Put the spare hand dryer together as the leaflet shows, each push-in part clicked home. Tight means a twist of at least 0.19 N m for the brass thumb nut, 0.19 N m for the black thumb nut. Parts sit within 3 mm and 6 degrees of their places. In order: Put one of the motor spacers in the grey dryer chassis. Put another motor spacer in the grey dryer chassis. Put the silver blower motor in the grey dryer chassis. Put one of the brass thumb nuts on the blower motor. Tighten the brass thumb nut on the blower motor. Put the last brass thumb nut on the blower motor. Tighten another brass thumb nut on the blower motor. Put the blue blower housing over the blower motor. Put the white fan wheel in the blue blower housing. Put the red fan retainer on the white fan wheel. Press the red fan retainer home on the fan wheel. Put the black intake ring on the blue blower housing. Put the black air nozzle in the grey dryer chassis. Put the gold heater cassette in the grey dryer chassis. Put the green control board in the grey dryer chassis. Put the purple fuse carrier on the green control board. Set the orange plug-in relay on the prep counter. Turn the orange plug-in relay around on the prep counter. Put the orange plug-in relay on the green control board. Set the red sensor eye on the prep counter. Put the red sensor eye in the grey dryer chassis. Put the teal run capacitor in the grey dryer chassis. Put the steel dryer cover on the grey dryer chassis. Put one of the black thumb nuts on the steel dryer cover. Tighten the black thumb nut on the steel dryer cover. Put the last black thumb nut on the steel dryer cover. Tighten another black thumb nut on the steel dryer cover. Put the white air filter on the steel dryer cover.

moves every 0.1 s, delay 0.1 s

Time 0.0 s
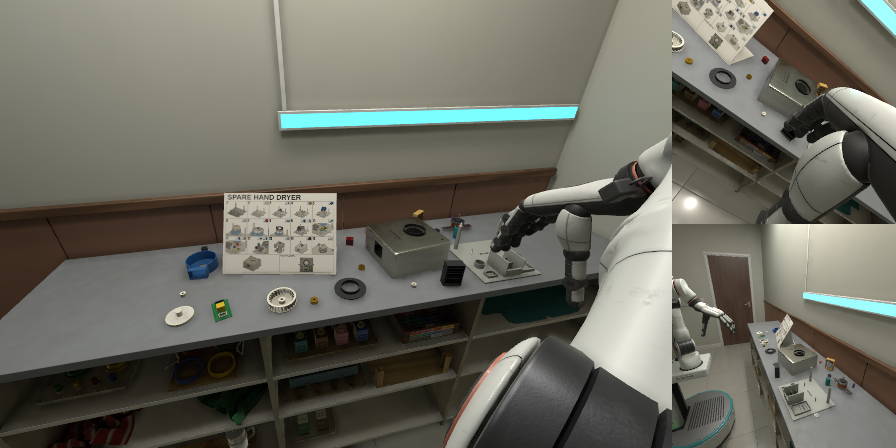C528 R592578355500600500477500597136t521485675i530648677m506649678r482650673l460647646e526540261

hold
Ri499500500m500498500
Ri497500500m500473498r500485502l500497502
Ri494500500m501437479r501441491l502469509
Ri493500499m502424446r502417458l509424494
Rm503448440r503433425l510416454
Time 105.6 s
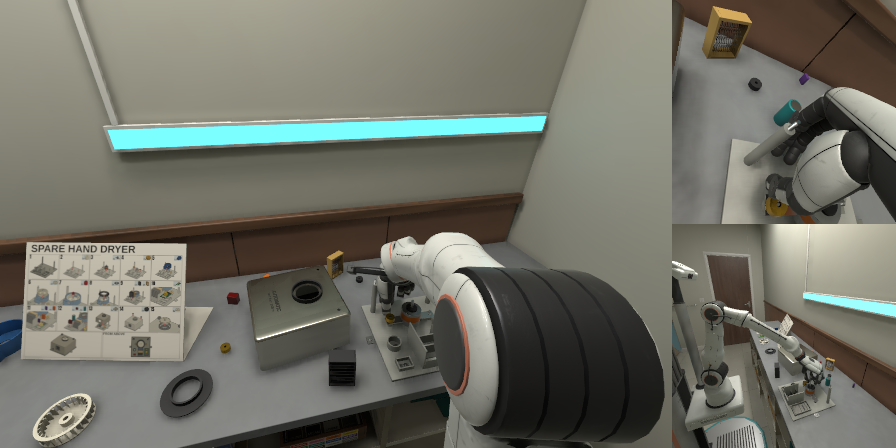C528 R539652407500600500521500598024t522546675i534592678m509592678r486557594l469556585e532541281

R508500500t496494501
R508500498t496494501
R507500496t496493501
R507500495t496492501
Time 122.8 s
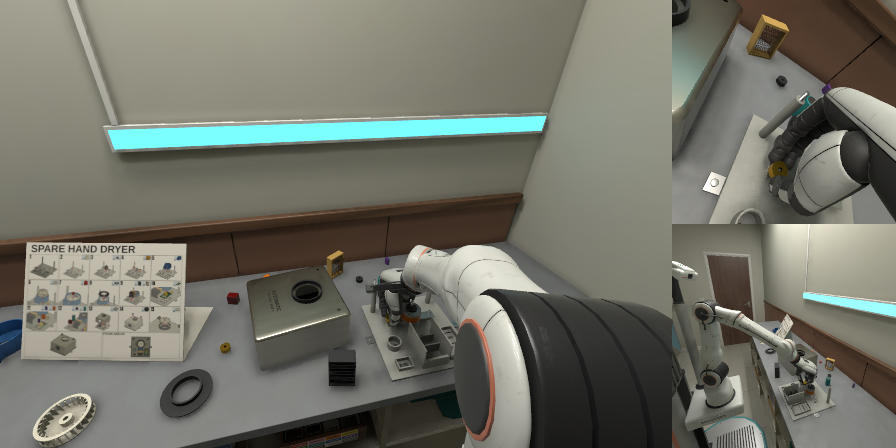C528 R539651396500600499495501600014t517546676i534580677m510583678r486560580l469560572e532540273

Rt511542482i495482492
R500499500500502500500t512536486i495486494m498480490r499501499l500500499
Rt512534488m497481491
Rt513538485i496484494m497479490
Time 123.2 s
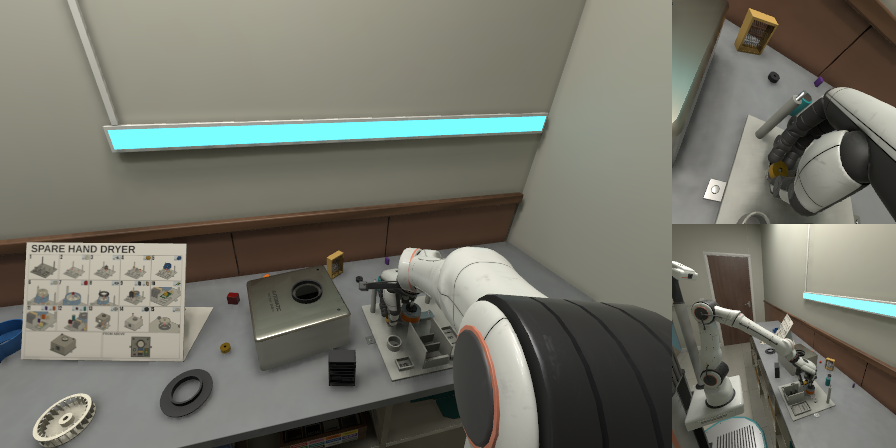C528 R539651396500600500503500600014t516546676i534580677m510583678r485561579l469560572e532540272

R500499499500501500500t513542482i496481492m498478488l501500500
R500499499500505500500t513542482m499478489
R500499500500510500500
R499499500500512500500m500480489
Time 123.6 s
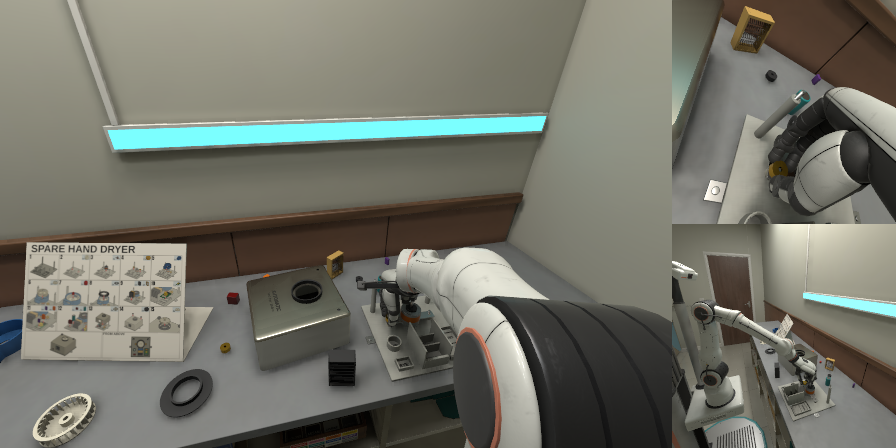C528 R539651396500600499508500600012t517547676i534581678m506579677r485561579l469560572e531540272

R499498500500512500500t513541482i495479491m502483491
R499498500500512500500
R498498500500511499500
R498498500500507499500
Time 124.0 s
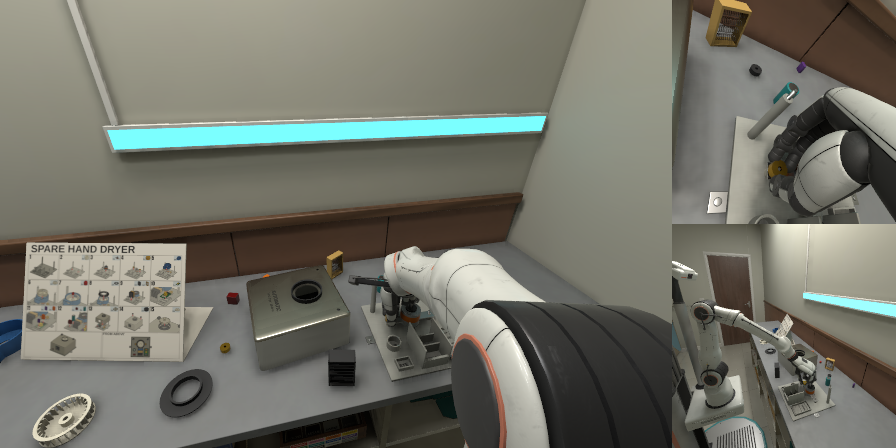C528 R539651396500600500525500597012t517547676i534581678m508580677r485561579l469560572e531540271

hold
Rt514541482
hold
Rt511532488i496483493m500486493
Rt504511497i499494498m500495498
Rt500499500i500501500m500501500l500500501
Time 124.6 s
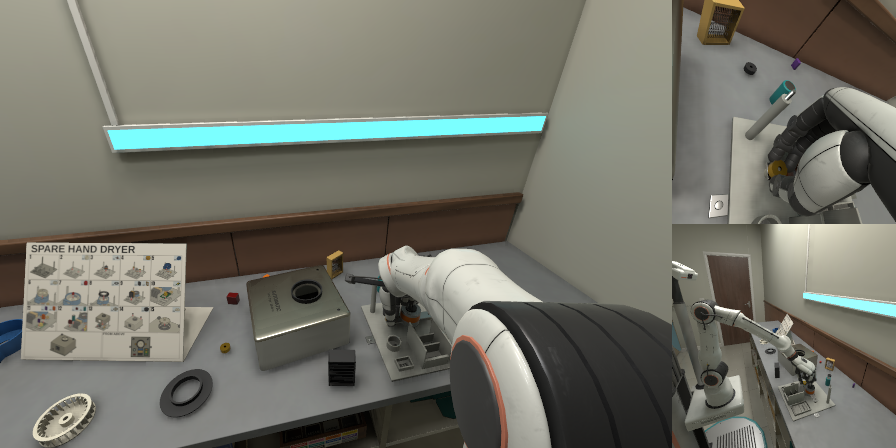C528 R539651396501600500529500596012t517547676i534581678m508580677r485561579l469560572e531540271

Rt500499500m500501500l500500501
Rt501499500i499502500m500501500l501500500
Rt501499500i500502500m500501500l501500500
Rt502496500i500507500m500506499r500499502l501499501
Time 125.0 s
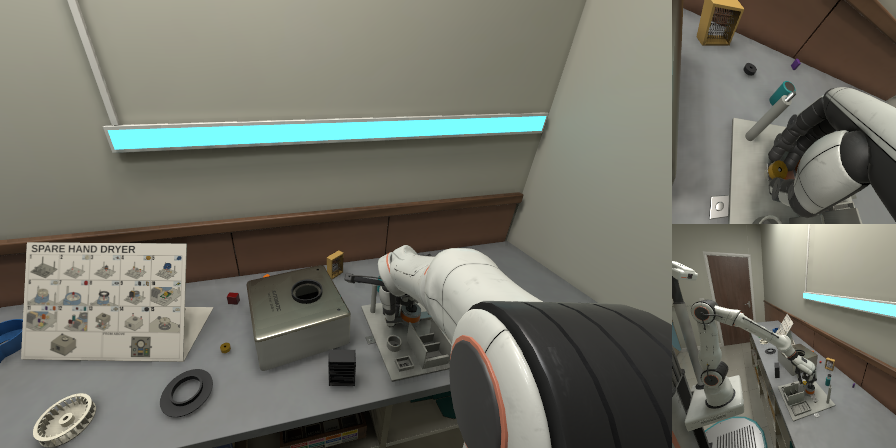C528 R539651396501600500529500596018t516544676i534583678m507583678r485561579l468560572e531540271

Rt504496500i500507500m501508499r500500505l501497506
Rt504497500m501508499r500499506l501498505
Rt503501500m501503500r501495507l501498507
Rt501502501m501500501r501497507l500500504
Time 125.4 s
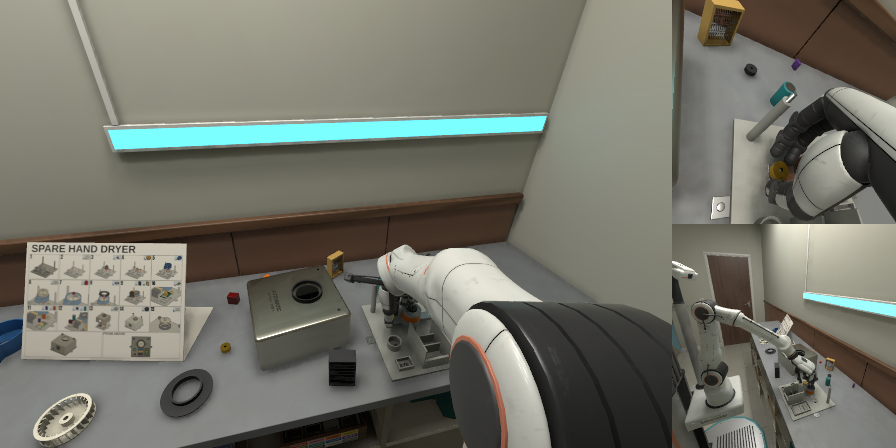C528 R539651396501600500529500596030t521540676i534590678m508592677r486559586l469557578e531540271

Rr500499506l500500504
R500500499500499500500r500500503
R500500499500495500500m500499500r500500503l501500502
R501500500500491501500i499500500l501499501
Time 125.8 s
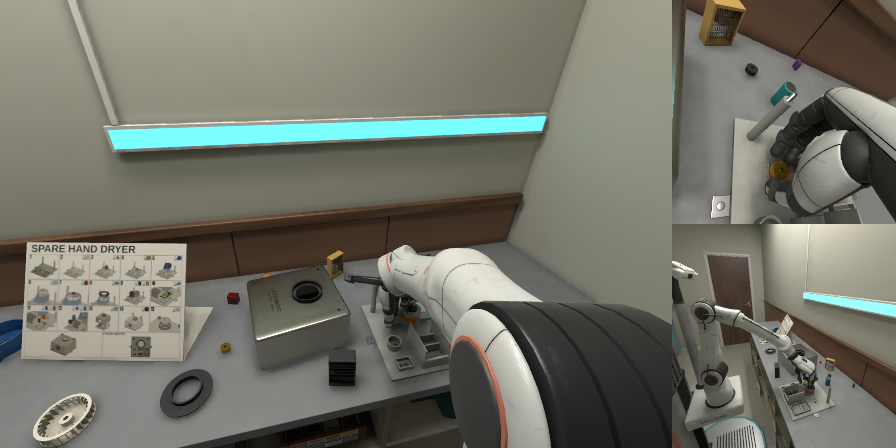C528 R539651396501600500528500596028t521542677i534591678m509591678r486557592l469557582e531540271

R501499500500488501500l501499501
R501499500500487500500l500499501
R501499499500488500500l501499501
R500499499500488500500
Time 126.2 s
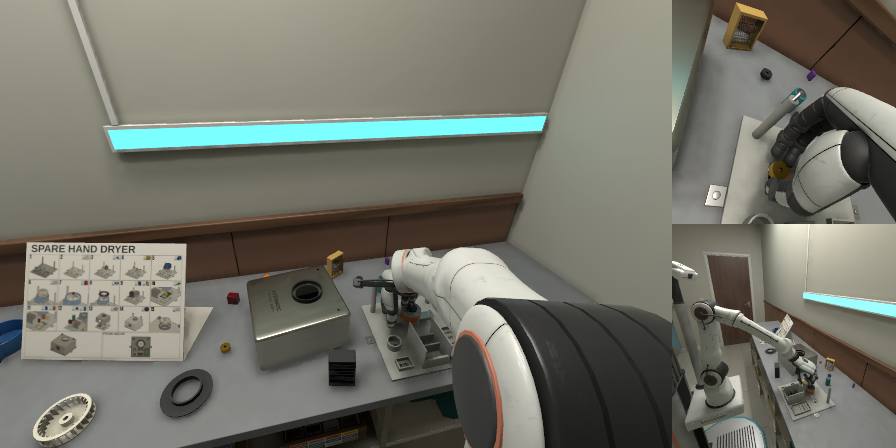C528 R539651396501600499510501600027t521542677i533591678m509591678r486557594l469556584e531540271

R500500499500488500500
R501500500500487501500
R501500500500486501500
R501499500500485500500
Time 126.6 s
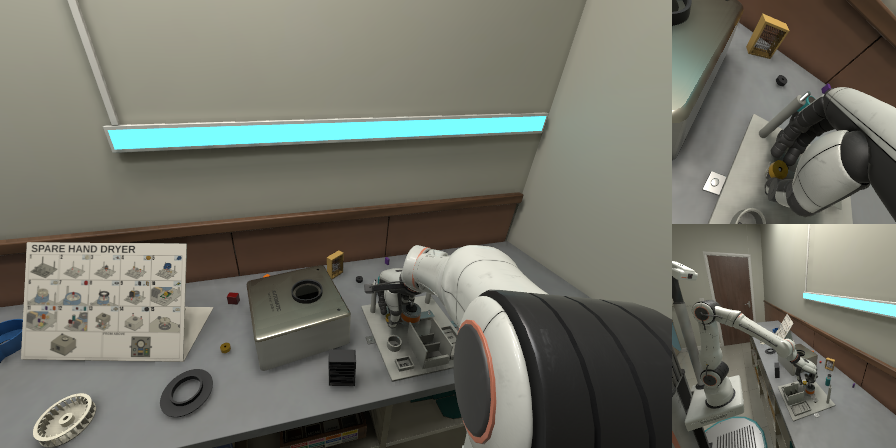C528 R539651396501600499490501600027t521542677i533591678m509591678r486557594l470555584e532540273

R500499499500484500500
R499500499500483501500
R498500500500485501500i501502501
R498500500499488500500i502503501
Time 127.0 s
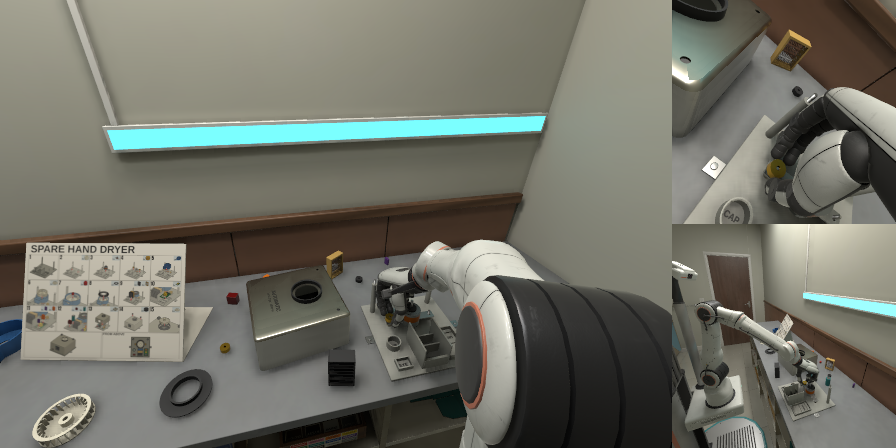C528 R539651396500600500467500594026t521542677i532588677m509591678r486557594l470555584e533540276

R498499500499493499500i502504501
hold
R498500499i502505501
Ri502505500
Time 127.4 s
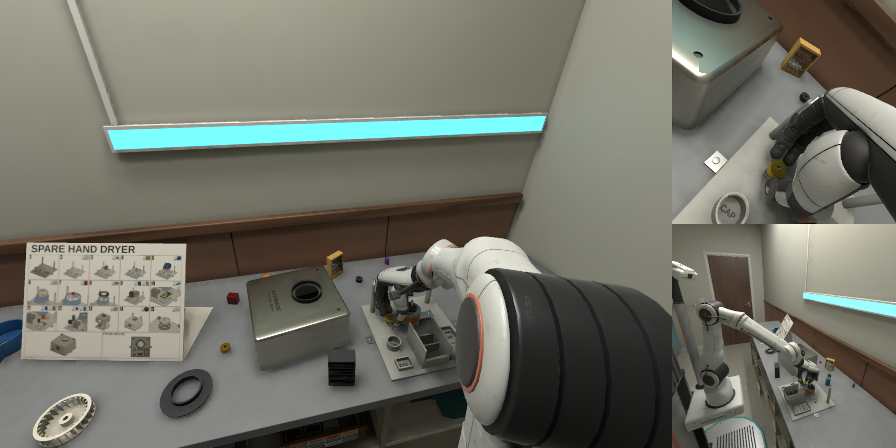C528 R539651396500600500460500592026t521542677i533588678m509591678r486557594l470555584e534541279

Rt501504500i501499500m500497500
Rt501506500i500496500m500495500
Rt500506500m500495500
Rt500501499i499495500m500495500
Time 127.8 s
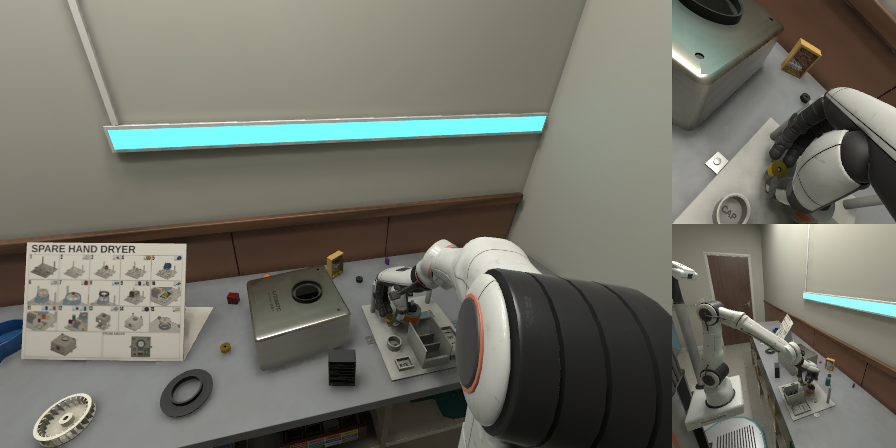C528 R539651396500600500460500591021t521544677i534586678m509587678r486557594l470555584e534541278

Ri500495500m500495500
R500500500i500495500m500494500
Rt501512497i499497498m500497498r500500499
Rt503529491i498491495m499490494r500500496l500501497
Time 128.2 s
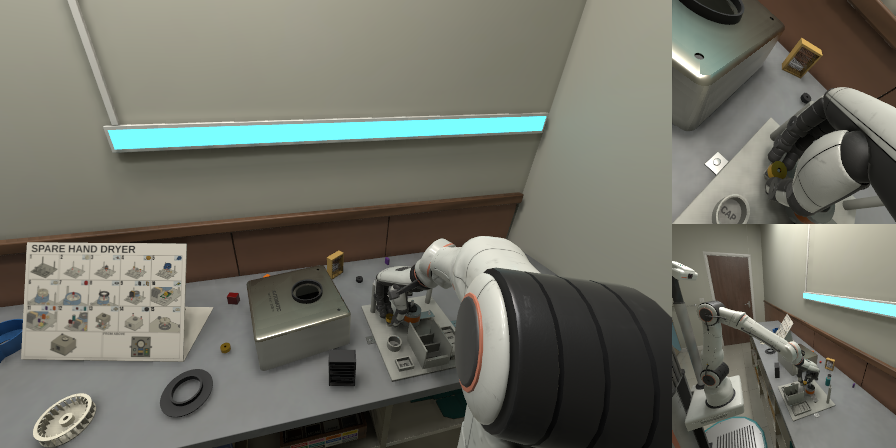C528 R539651396500600499459501591018t521543677i534581679m509582679r486557594l470555584e534541279

Rt505544483i496483492m498484490l501500496
Rt506546481i496481492m498481490r500500496l501501496
Rt506544481r500500496l501501496
Ri496480492r500500496
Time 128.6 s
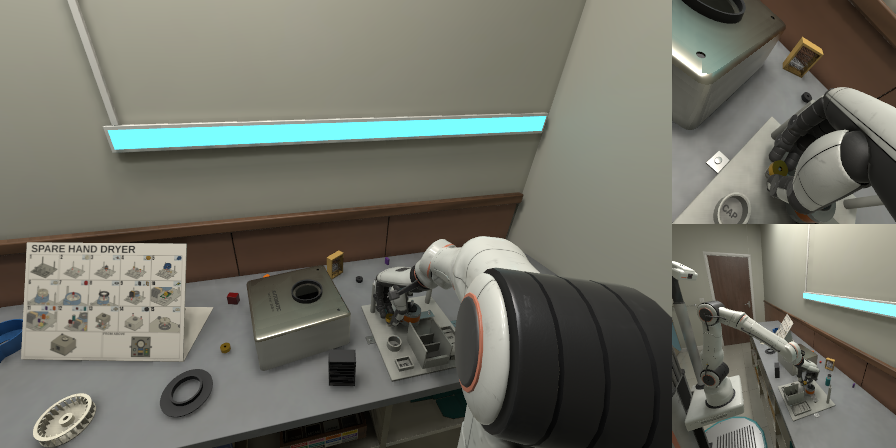C528 R539651396501600499459501591014t520547676i533582677m507582677r486557589l470556580e534541279

Rr500501496l500501497
Rr499501496l500501497
hold
R500499501501501500500r499501496l500501497
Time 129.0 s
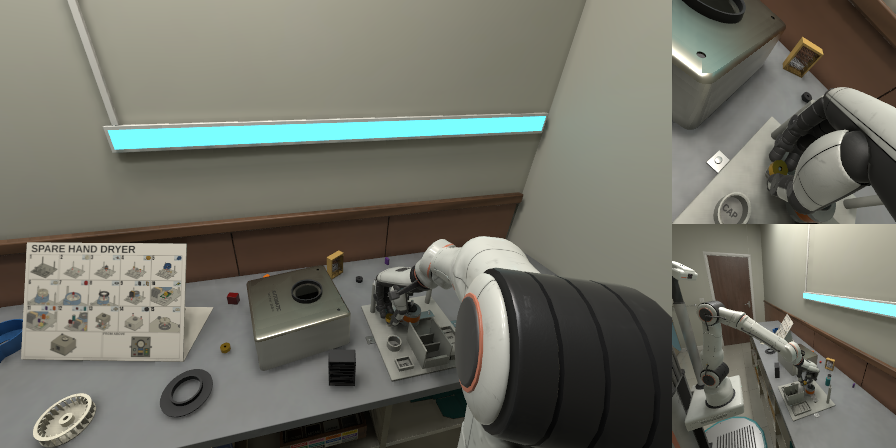C528 R539651396500600499459501591014t520547676i533582677m507582677r486558584l470558575e534541279

R500499501501506500500
R500499501500512500500
R500499501500516500500t506543482r500502498l500501499
R499499501500518499500
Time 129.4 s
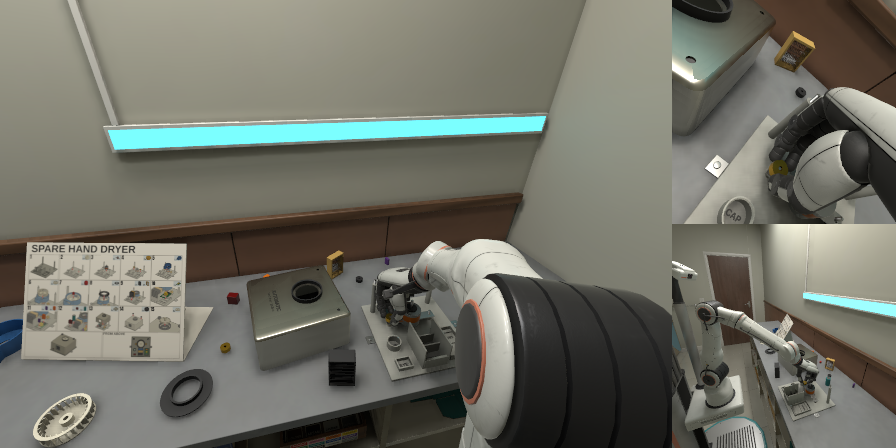C528 R539651396500600499471501596013t519547676i533582677m507582677r486558581l469559573e534540277

R499499501501517499500
R499499501501516499500
R500499501501514499500t512542482r500502499
R500499501501511499500
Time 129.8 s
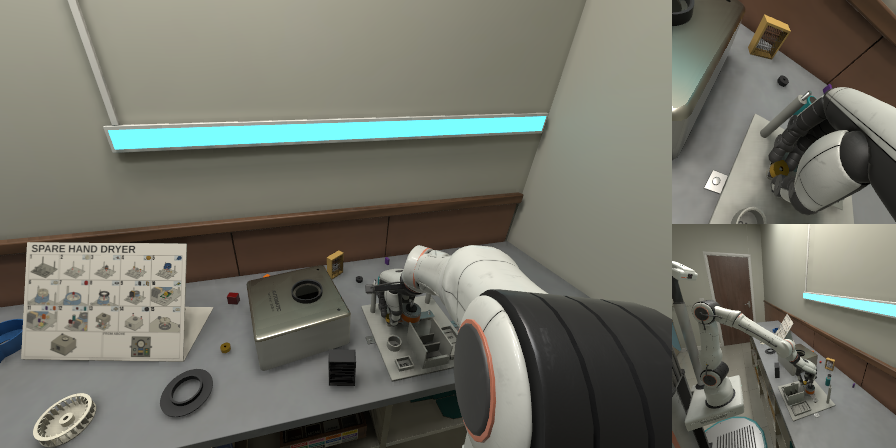C528 R539651396500600499495501600012t514548676i533581677m507583677r486560580l469560572e532540273

R500499501500507500500
R500499501500503500500
Rt514542482
hold
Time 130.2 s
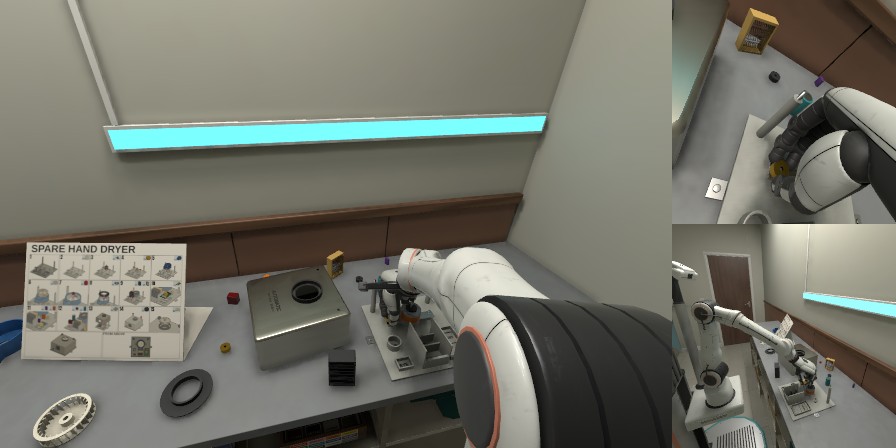C528 R539651396500600499503501600012t514548676i533580677m507583677r486561579l469560572e531540272

R500499501500501500500t515542482i496481492
R500499501500506500500
R500499501500510500500
R500499501500513500500t516543482i496480492
R500499500500514500500
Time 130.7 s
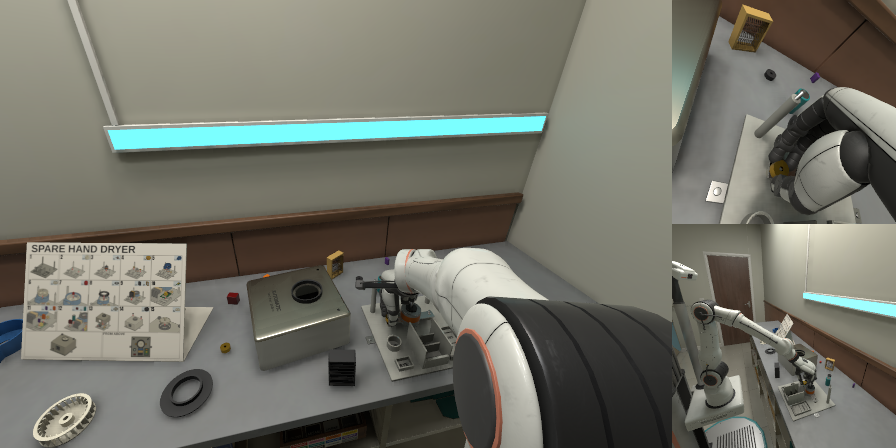C528 R539651396500600499510501599012t515548676i533581677m507583677r486561579l469560572e531540272

R499499500500513499500
R499499501500511499500
R499499501500507500500
R500499501500503500500t517543481i495480491m501480490
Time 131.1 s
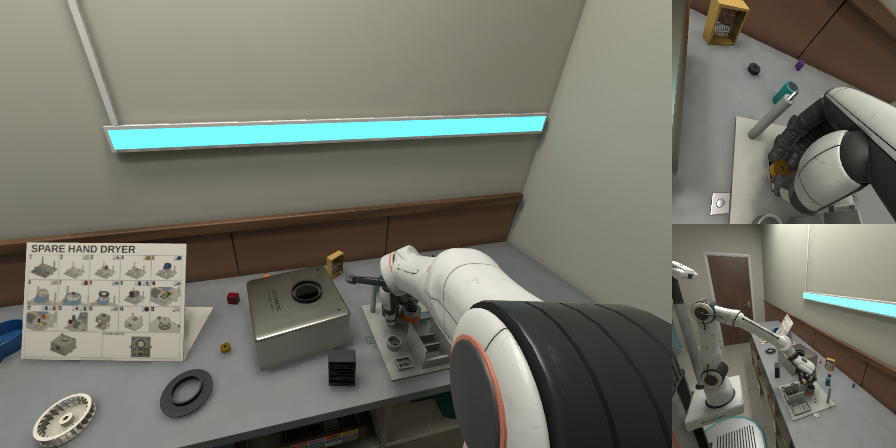C528 R539651396500600499528501596012t515548676i534580677m507583677r486561579l469560572e531540271

hold
hold
R499499500t514533488i496484494m499484493
Rt505512497i499495498m499494498
Rt500499500i500501500m499500500
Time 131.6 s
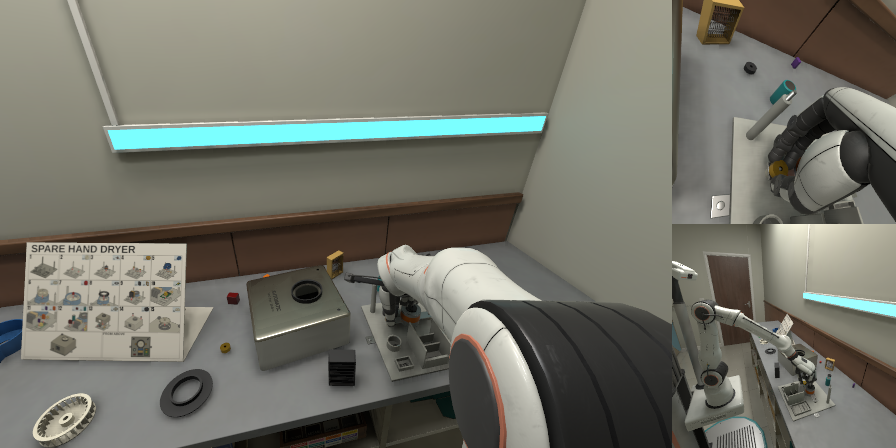C528 R539651396501600499530501595014t515547676i534581677m509584678r486561579l469560572e531540271

Rt500499500i500501500m500501500
Rt501499500i500502500m500501500
Rt501499500i500502500m500502500
Rt502496500i500506500m500505499r500499502l500499502
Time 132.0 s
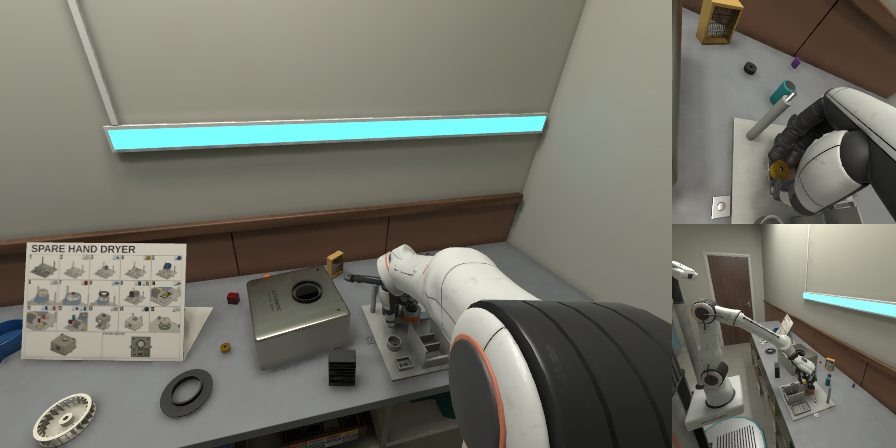C528 R539651396500600499530501595019t514544676i535583677m508586678r486561579l469560572e531540271

Rt505496500i499508500m500506499l500500504
Rt505498500i499505500r500497508l500498505
Rt504500500m500501500r500498505l501497508
Rm500499501r500498509
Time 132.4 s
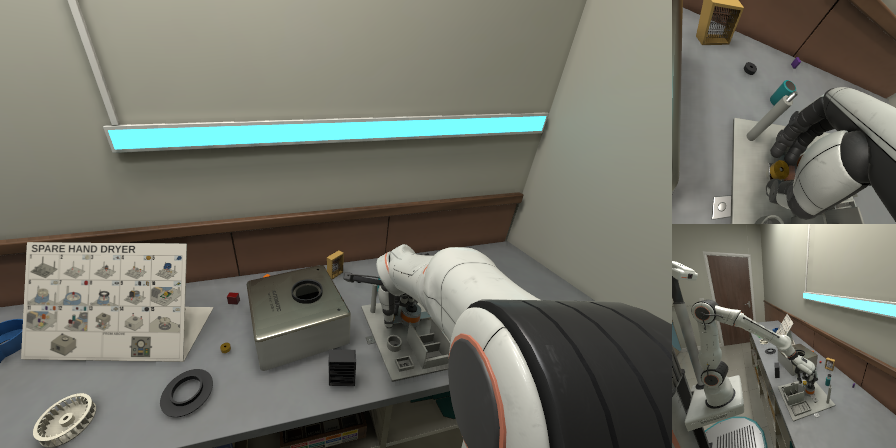C528 R539651396500600499530501595029t519541676i534590677m509592677r486559585l468558577e531540271

Ri500500501r500499507l501500503
Rt501501500r500499506l501500502
R500499500500495500500l501500502
R500499500500490500500
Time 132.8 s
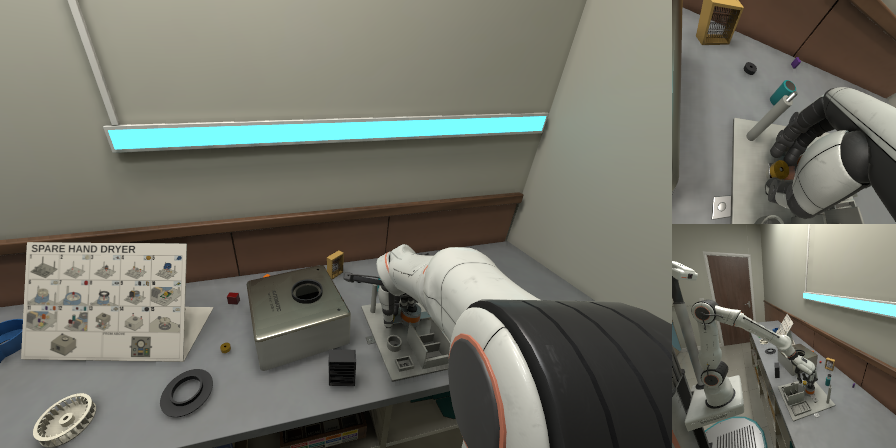C528 R538651396500600499529501596027t521542676i534590678m509591678r486557593l470556583e531540271

R501499499500488500500l500499501
R501500499501487500500l500499501
R501500499501487501500
R501499500500488501500
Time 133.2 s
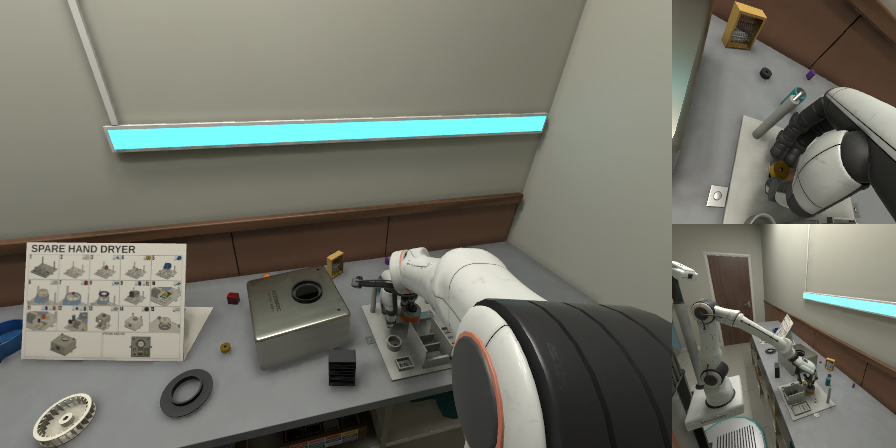C528 R539651396501600500508500600027t521542676i534590678m509591678r486557594l470555584e531540271

R501499500500488500500
R500500499500487500500
R501500499500486501500
R501500500500485501500
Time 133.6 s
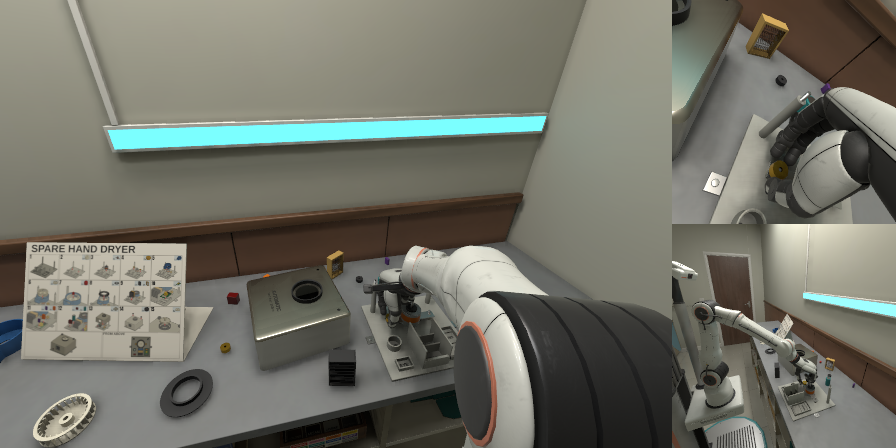C528 R539651396501600499491501600027t521542676i534590678m509591678r486557594l470555585e532540273

R501499500500483500500
R499499499499483500500i500501500
R498500500500485500500
R498500500500488501500i501503500
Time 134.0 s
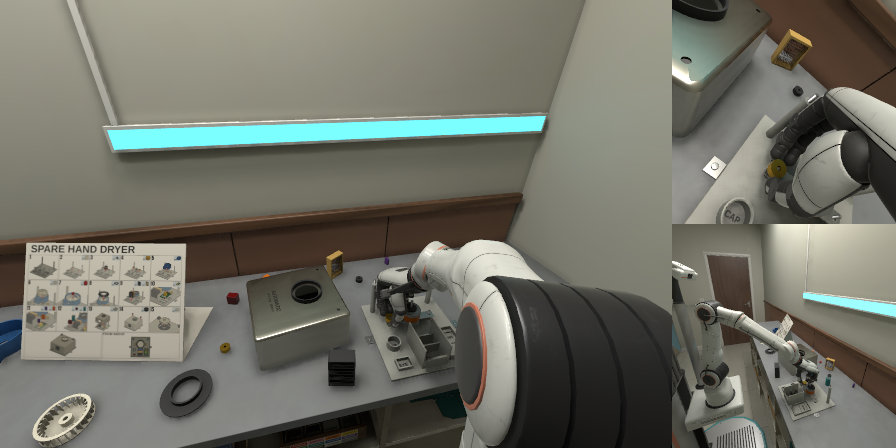C528 R539651396501600500465500594025t521542676i533587678m509591678r486557594l470555585e533540277

R498500500499493500500i502505500
R499500500499497499500
Ri502507501
Ri502507501
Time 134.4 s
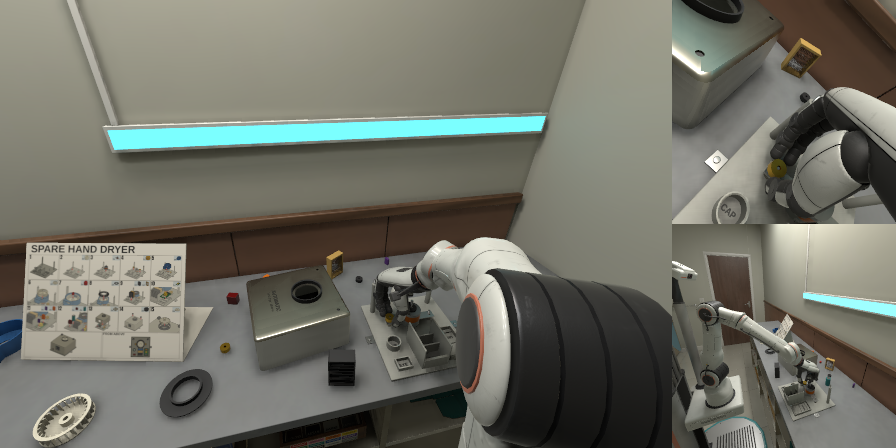C528 R539651396500600501459499591025t521542676i533587677m509591678r486557594l470555585e534541279

R497499500i502507501
Ri502508501
Ri501508501
R497499501
Ri501508502
hold
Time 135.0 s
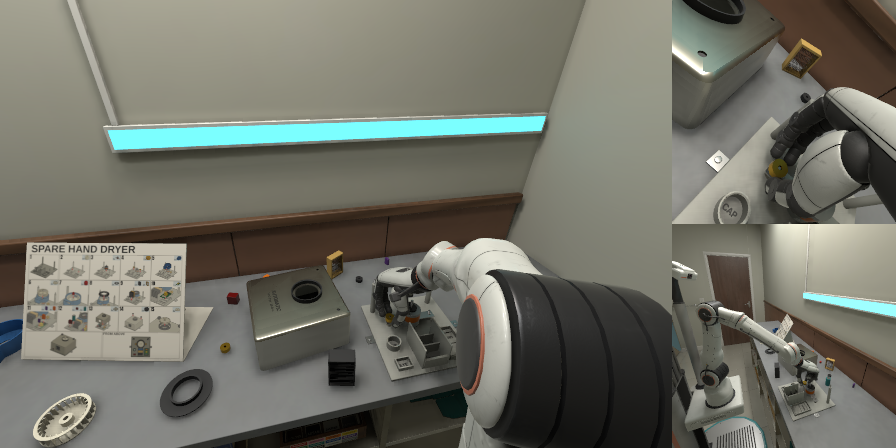C528 R539651396500600501459499591026t521542676i533589677m509591678r486557594l470555585e534541278

Ri501508501
Rt500502500i501500500m500497500
Rt500504501i500495500m500495500
Ri500495500m500495500
Rt500499500i500494500m500495500
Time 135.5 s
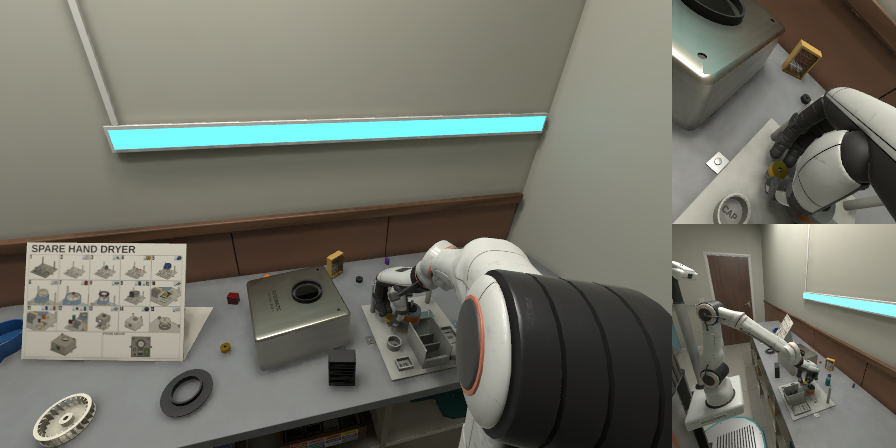C528 R538651396500600501459499591023t521543677i534587678m509587678r486557594l470555585e534541278

Ri500494500m500495500
Ri500494500m500495500
Ri500494500m500500499
Rt500503499i500498499m500498499
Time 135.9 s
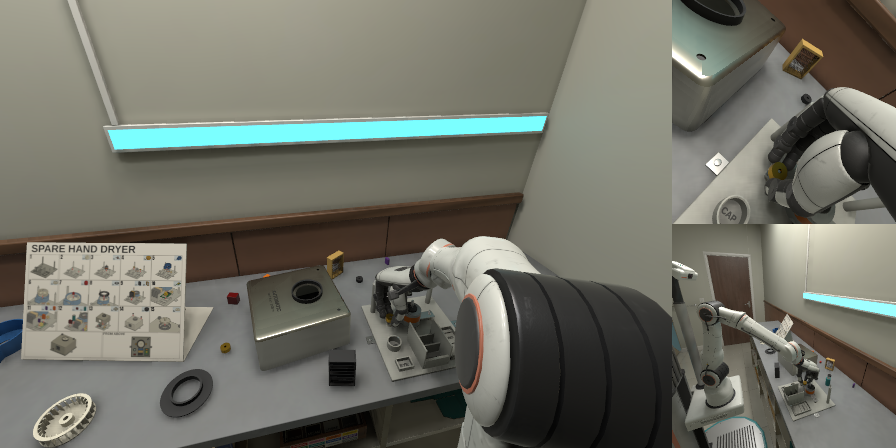C528 R538651396501600500459501591019t521541677i534580679m509583679r486557594l470555585e534541278

Rt502519495i498492497m500491496r500500498l501500498
Rt503531490i497487494m499485493r500500496l501501496
Rt503532489i497485494m499484493r500500496
Rr500500496l501501496
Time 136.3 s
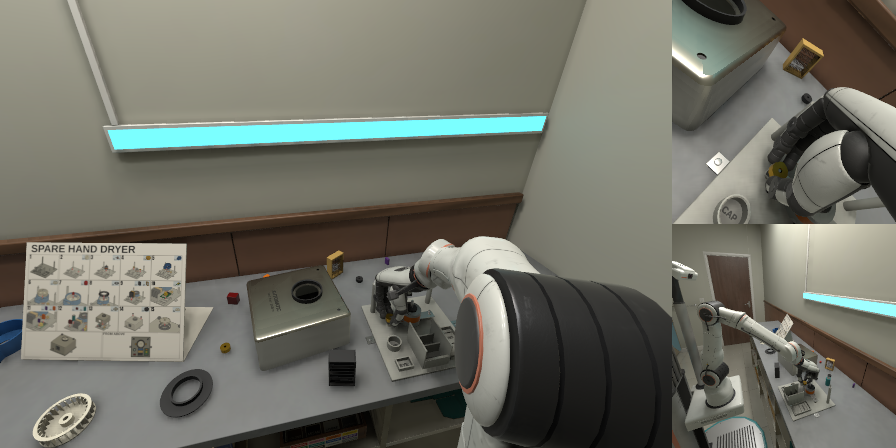C528 R538651396501600500459501591015t521544676i534579678m508582678r486557590l470556581e534541278

Rr500500496l501501497
Rt503533489i496485494m500483492r500500496l501501497
Rt504537486i495483493m499481491r499501496l500501497
R500499500500501500500t504543482i495480491m499478489r499501496l500500497
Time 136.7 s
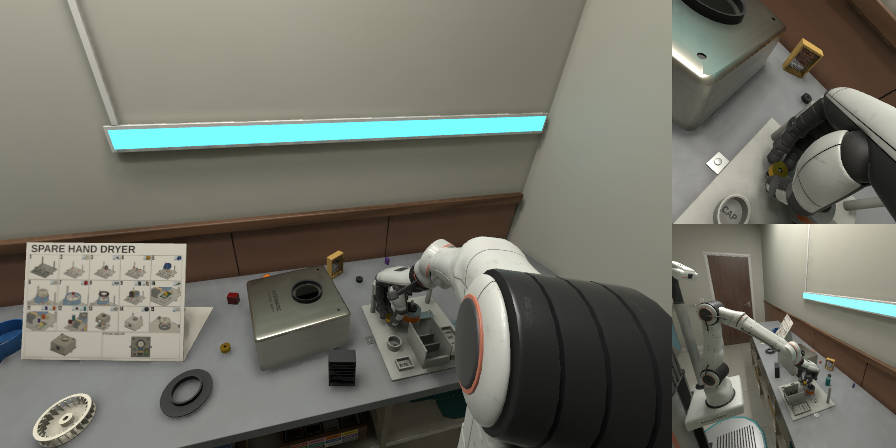C528 R538651396501600500459501591014t522545676i534579678m509582678r486557585l470558577e534541278

R500499500500506500500t504540484i496481492m499480490r500501496l500501497
R500499499500512500500t503533488i497484494m499483492r500501496l500501497
R500499499500516500500t503534487l500501497
R500499499500517500500t504538485i495483493m499480490r499502498l500501498
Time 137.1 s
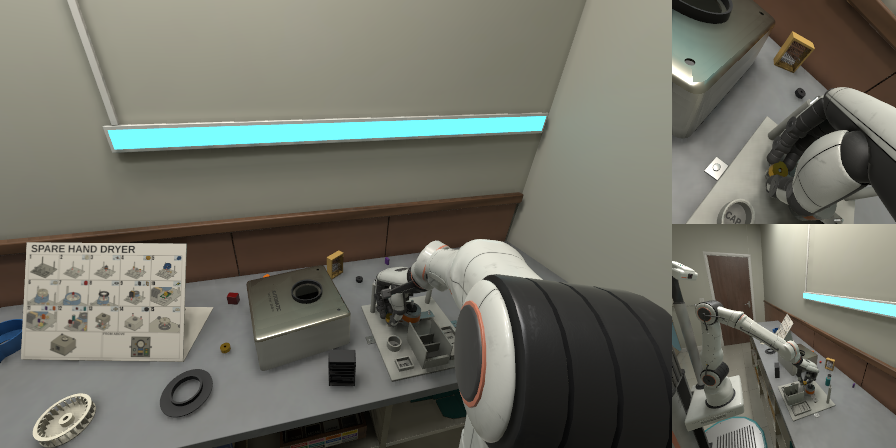C528 R538651396500600499471501596013t520545676i535578678m508582678r486558581l469559573e533540277

R500499499500517499500t506542483i494481492m500478489
R500499500500515499500i494481491r499502499
R500499500500513500500t509541483m497476488r500502499
R500499499500511500500t511539484i496483492m496477488
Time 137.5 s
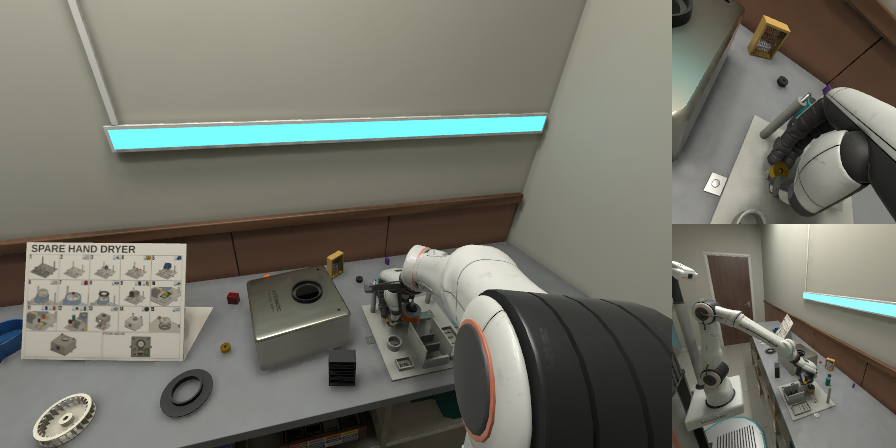C528 R538651396500600499497501600013t515545676i533577677m510583678r486560579l469560572e532540272

R501499499500506499500t512532488i497487494m498480490
Rt514536487i497486494m500478489
R501499499500501500500t514540484i496484493m498476488
Rt514542483i495483493m497475487
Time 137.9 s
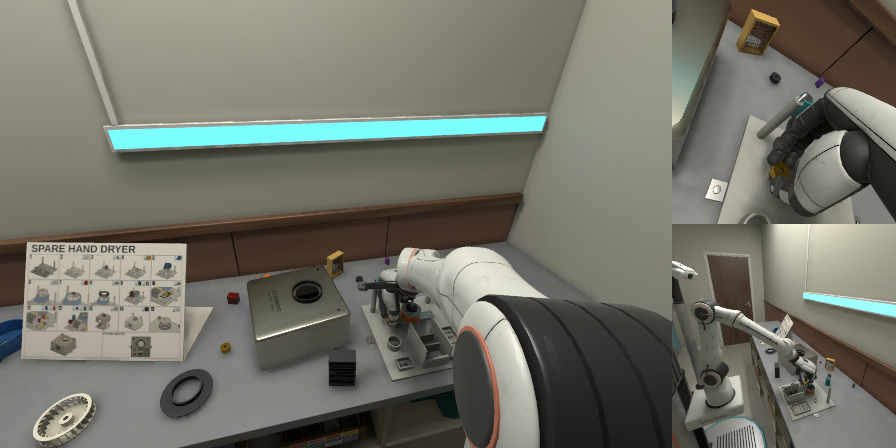C528 R538651396501600500502500600012t515546676i534576677m509584678r486561579l469559572e532540272

Rt515542483m498475487
R501498500500501500500i495483492
R501498501500505500500i495481491
R500499500500509500500
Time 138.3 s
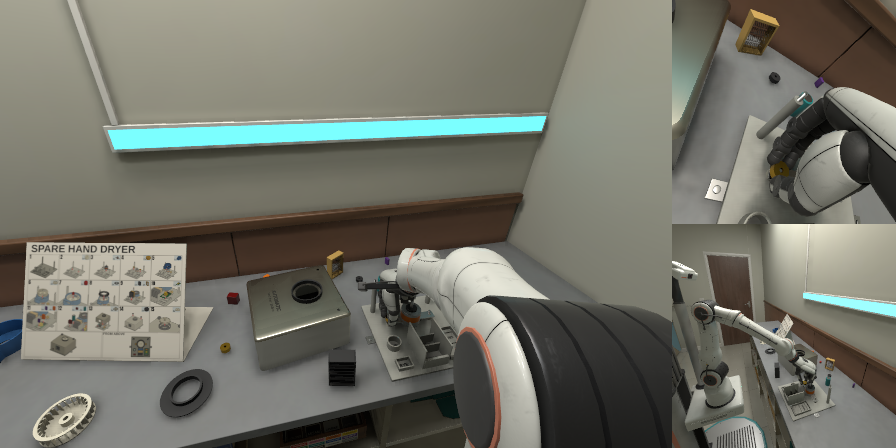C528 R538651396500600500504500600013t516546676i534577677m510583678r486561579l469559572e531540272

R500499499500511500500
R500499499500512500500t516542482
R499499499499511500500
R499499499499509500500
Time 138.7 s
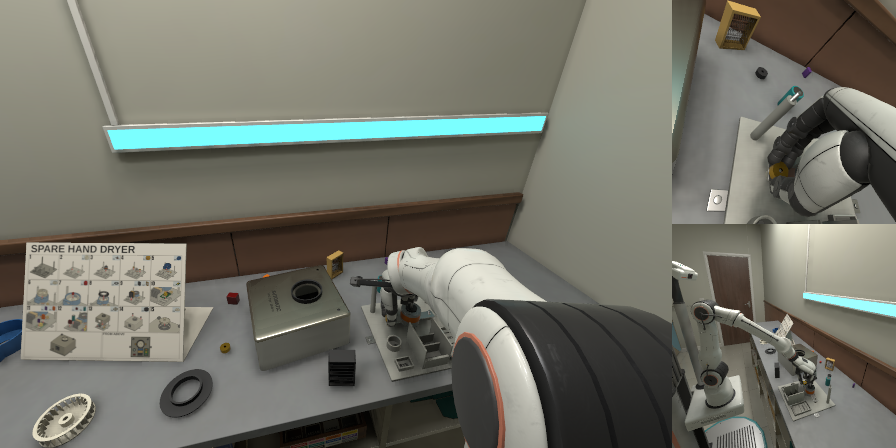C528 R538651396500600500519500598014t515546676i534578677m512584679r486561579l469559572e531540271

R499499499500506500500t519542482m495474486
hold
Rt520542482m501478488
Rt520542482i496479491m507485493
